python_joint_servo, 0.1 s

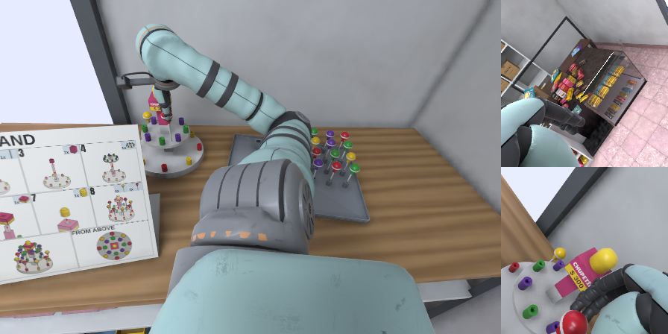R joints -22 66 50 120 96 -133 109, 271 -602 214, -1 3 -100, 38 -92 -3, 20, tips 12 22 104, 20 55 106, 6 55 106. L joints 106 93 -55 112 135 -114 84, 415 292 456, 0 0 -100, -100 0 0, 81, tips 13 10 103, 18 -89 104, 3 -90 105. Torso joints 281. Base. Head -85 44. Camera 43 -83 563, 1 -72 -69, -99 -9 9
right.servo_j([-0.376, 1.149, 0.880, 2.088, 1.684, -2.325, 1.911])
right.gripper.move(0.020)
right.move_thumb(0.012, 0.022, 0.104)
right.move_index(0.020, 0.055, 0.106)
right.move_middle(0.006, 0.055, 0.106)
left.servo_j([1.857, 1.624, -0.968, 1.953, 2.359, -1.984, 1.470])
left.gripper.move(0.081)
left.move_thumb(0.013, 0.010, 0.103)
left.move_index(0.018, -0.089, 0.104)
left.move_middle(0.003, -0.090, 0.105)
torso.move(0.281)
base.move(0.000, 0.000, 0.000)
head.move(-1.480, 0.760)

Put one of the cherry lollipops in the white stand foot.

right.servo_j([-0.206, 1.259, 0.719, 1.943, 1.655, -2.245, 1.844])
right.gripper.move(0.006)
right.move_thumb(0.013, 0.033, 0.102)
right.move_index(0.019, 0.049, 0.104)
right.move_middle(0.006, 0.050, 0.104)
left.servo_j([1.853, 1.625, -0.969, 1.956, 2.356, -1.979, 1.468])
torso.move(0.282)
